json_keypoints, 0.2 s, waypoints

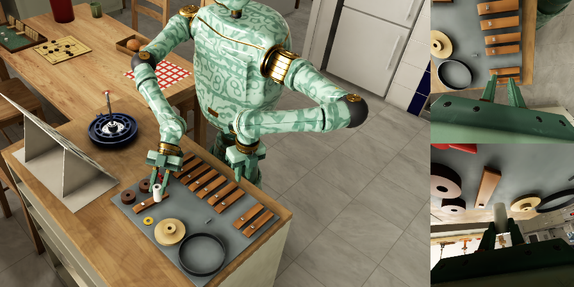R 569 172 92, 65 36 -67, -49 87 -1, 27. L 382 370 180, 0 -1 -100, -95 32 0, 24. Base. Camera 1035 870 1033, -54 -52 -66, -71 70 4
{"right": {"points": [490.9, 129.5, 171.6, 580.8, 152.0, 92.0, 558.1, 192.8, 91.5]}, "left": {"points": [382.3, 370.8, 300.1, 361.4, 377.0, 180.1, 403.0, 362.8, 180.2]}, "base": [0.0, 0.0, 0.000]}

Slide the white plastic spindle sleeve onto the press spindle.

{"right": {"points": [478.6, 97.9, 191.9, 565.9, 117.2, 111.2, 559.3, 136.0, 111.0]}, "left": {"points": [382.4, 370.7, 300.3, 361.3, 376.9, 180.3, 402.9, 362.7, 180.3]}, "base": [0.0, -0.2, 0.000]}
